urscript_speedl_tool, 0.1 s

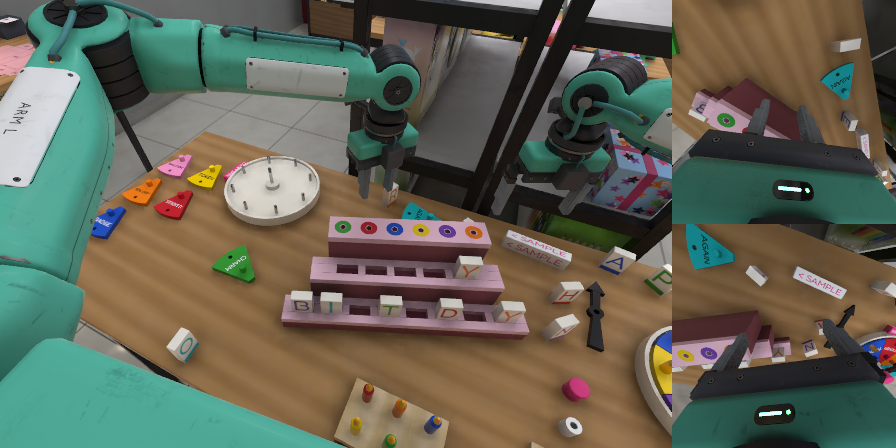R 344 406 409, 0 100 0, 100 0 0, 110. L 76 415 469, -1 100 0, 91 1 41, 42. Base. Camera 1389, 0 74 67, 100 0 0

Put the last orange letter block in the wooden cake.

speedl(in_tool([0.000, 0.000, 0.000, 0.00, 0.00, 0.00]), a=5) # right
rq_move(0) # right
speedl(in_tool([0.137, 0.173, 0.068, -0.02, -0.01, -0.52]), a=5) # left
rq_move(158) # left
set_base([0.000, 0.000, 0.00])
